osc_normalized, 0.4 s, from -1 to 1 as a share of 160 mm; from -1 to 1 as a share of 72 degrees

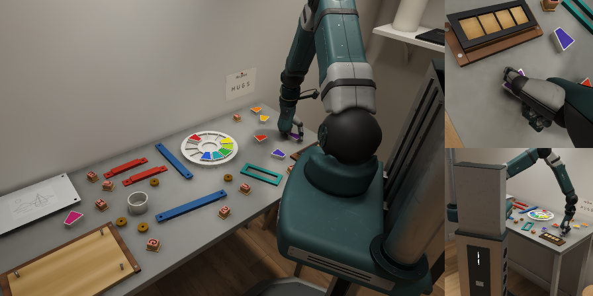R 236 -473 1, -10 -59 -80, 14 79 -60, 0, tips 78 80 78, 23 42 61, 6 40 64. Base. Camera 105 580 672, 29 -75 -60, -92 -38 3

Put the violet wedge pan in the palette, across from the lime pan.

[0.053, 0.098, 0.262, 0.002, -0.002, -0.094, 1.00, 0.000, 0.000, 0.000, 0.000, 0.000, 0.000, 0.000, 0.000, 0.000, 0.000, 0.000, 0.000]
